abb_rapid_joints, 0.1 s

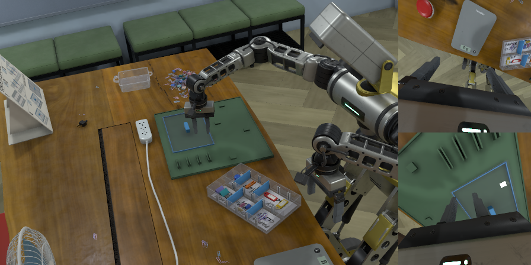R joints 101 68 -112 79 -84 80 -54, 460 -464 82, 1 1 -100, 89 -45 0, 36. L joints 125 59 -102 104 112 -103 46, 397 282 280, 0 0 -100, 0 -100 0, 110. Torso joints 317. Base. Camera 979 1120 1238, -25 -78 -57, -92 37 -10
T_ROB_R: MoveAbsJ [101.4,68.5,-111.8,79.4,-83.5,79.6,-53.7], vmax, fine, tool0;
T_ROB_R: g_MoveTo 36.0;
T_ROB_L: MoveAbsJ [125.4,59.4,-102.2,104.5,112.0,-103.3,45.8], vmax, fine, tool0;
T_ROB_L: g_MoveTo 110.0;
Set_torso [317.4];
Set_base [0.0,0.0,0.0];

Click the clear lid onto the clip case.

T_ROB_R: MoveAbsJ [100.5,66.0,-113.6,65.6,-80.4,78.9,-72.9], vmax, fine, tool0;
Set_base [-0.1,0.0,0.0];
